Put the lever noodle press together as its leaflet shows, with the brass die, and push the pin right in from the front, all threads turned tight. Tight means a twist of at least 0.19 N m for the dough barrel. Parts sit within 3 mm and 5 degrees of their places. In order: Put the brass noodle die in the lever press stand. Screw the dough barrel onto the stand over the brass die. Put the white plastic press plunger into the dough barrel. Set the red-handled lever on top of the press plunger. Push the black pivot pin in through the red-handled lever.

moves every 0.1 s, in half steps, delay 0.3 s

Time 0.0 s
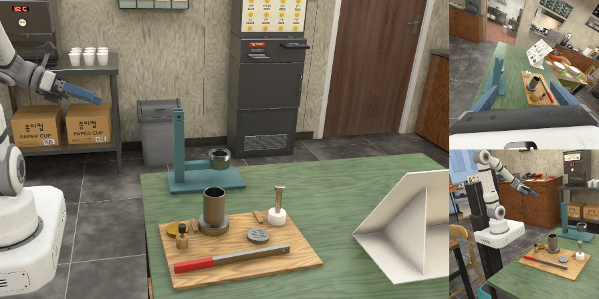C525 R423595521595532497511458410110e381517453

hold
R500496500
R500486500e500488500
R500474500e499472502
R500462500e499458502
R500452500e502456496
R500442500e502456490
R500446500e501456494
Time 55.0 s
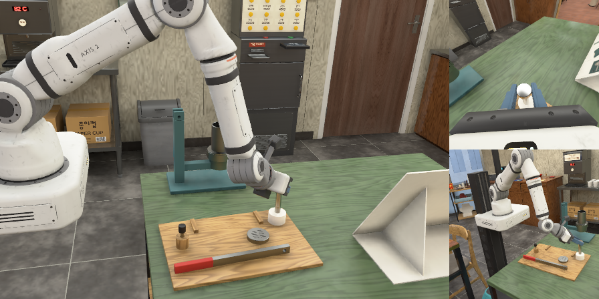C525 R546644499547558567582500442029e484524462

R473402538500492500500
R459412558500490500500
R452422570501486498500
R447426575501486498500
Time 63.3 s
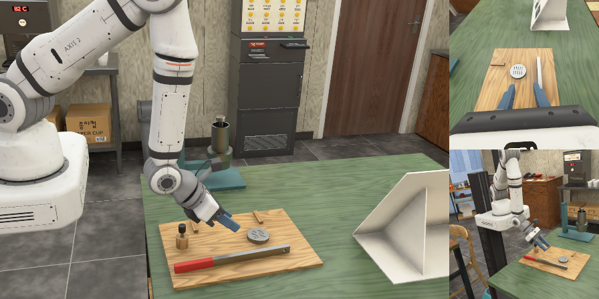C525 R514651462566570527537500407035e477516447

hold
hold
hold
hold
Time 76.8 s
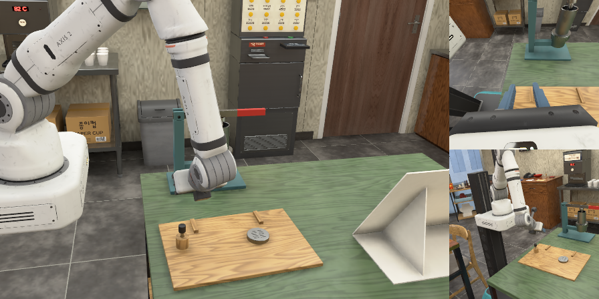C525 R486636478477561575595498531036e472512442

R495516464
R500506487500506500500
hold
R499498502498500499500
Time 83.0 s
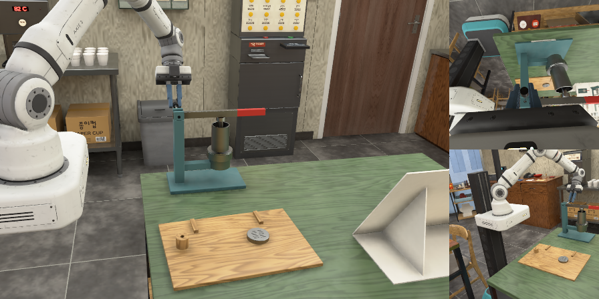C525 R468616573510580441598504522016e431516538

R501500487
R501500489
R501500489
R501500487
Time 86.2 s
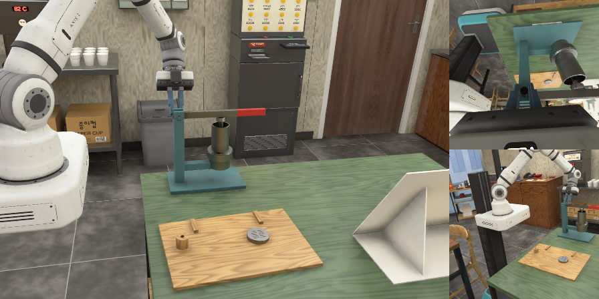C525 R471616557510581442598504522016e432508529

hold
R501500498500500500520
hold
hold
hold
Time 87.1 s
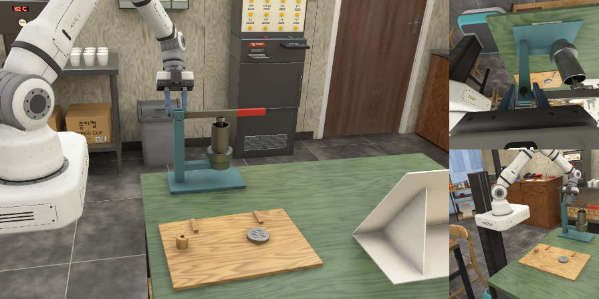C525 R471616557510580441598504522036e432508530

R487450565500500500510
R487442569
R487444565498500499504
R490452555
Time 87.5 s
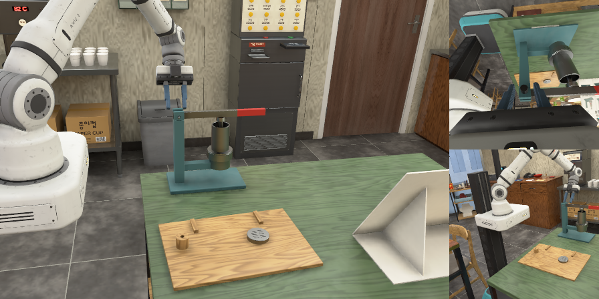C525 R470611563510580441598504522039e431509531

R492464540
R496480522
hold
R500500500
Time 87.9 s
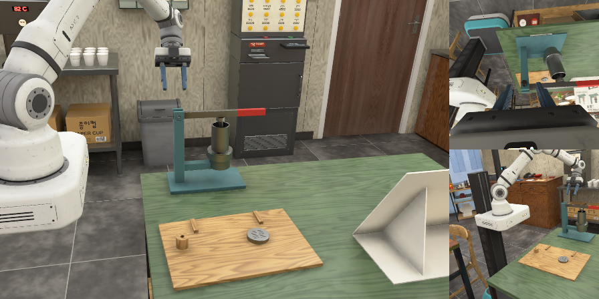C525 R467600576510580441598503522050e428511535

hold
hold
hold
hold
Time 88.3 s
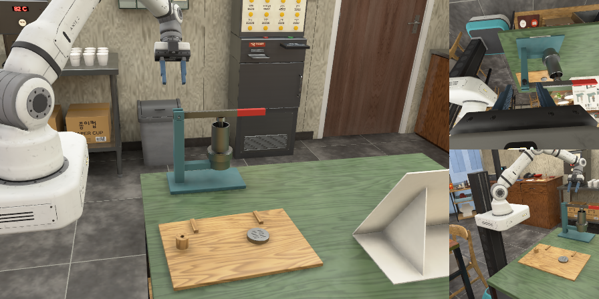C525 R467598579510580441598504522050e428513536

hold
hold
hold
hold
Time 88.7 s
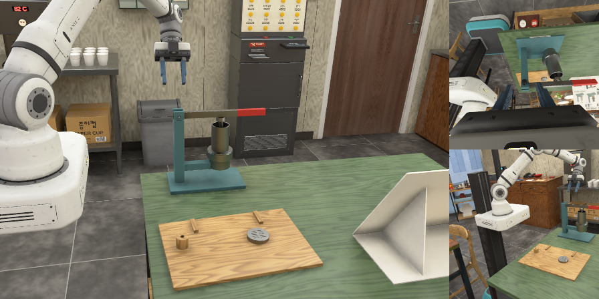C525 R467598579510580441598504522050e428513536

hold
hold
hold
hold
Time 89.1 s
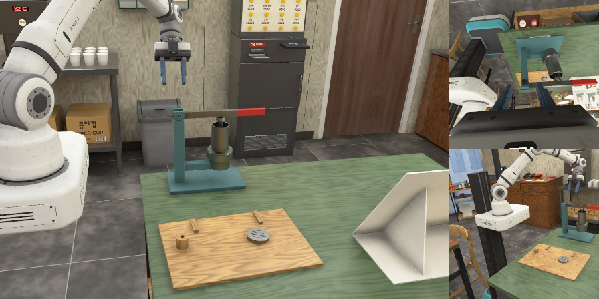C525 R467598579510580441598504522050e428513536

done
